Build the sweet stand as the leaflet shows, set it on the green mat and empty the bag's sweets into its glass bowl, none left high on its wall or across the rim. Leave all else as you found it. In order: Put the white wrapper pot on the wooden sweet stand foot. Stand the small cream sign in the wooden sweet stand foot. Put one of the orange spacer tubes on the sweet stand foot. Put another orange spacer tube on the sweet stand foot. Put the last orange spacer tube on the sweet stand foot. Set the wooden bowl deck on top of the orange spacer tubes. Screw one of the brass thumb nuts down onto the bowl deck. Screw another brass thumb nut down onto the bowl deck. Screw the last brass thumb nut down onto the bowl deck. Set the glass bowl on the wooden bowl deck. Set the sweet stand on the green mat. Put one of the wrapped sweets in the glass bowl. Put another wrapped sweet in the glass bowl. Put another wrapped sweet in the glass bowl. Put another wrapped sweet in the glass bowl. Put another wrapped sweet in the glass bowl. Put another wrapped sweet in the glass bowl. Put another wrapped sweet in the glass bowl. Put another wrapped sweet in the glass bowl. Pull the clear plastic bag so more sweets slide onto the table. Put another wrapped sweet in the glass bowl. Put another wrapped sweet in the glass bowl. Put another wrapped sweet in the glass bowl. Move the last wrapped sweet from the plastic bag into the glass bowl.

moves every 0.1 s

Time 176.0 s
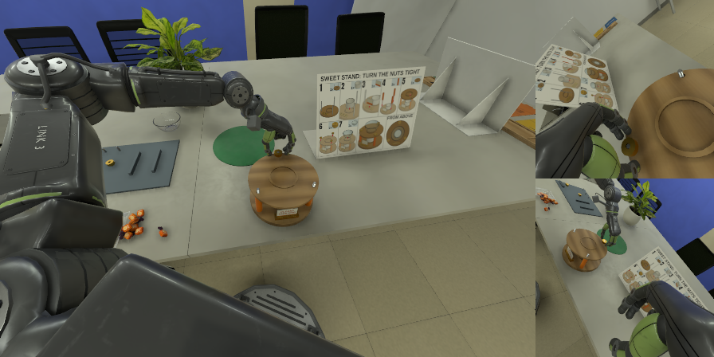C550 R608543300501600498436502577036t515521625i523572625m506573625r490540566l478539560e628532221 L506597360500600500406500467038t515479624i524427625m506427625r490460566l479461559e415536326 E520550

L500499499500466500500
L499499499500465500500e506498502
L499499499500461500500
L499499500500457500500
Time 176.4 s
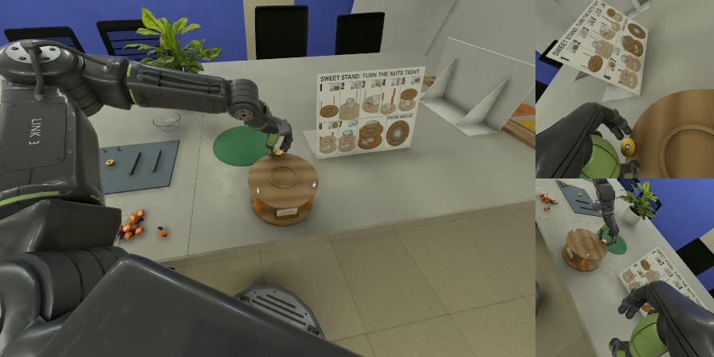C550 R608543300501600498436502577036t515521625i523572625m506573625r490540566l478539560e628532221 L505597360500600499435499424038t515479624i524427625m506427625r490460566l479461559e417532326 E520550

L500498500500453501500
L501499499500450501500
L501500499500449501500
L500500499500449501500e549495508
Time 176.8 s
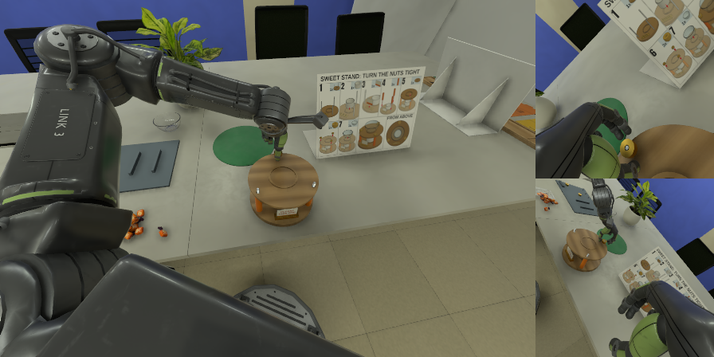C550 R608543300501600498436502577036t515521625i523572625m506573625r490540566l478539560e628532221 L506597360500600500501500400038t515479624i524427625m506427625r490460566l479461559e432529330 E520550

L499500499500448501500
L499499499500449501500e547500503
L499499499499449501500
L499500499499450501500e542500498
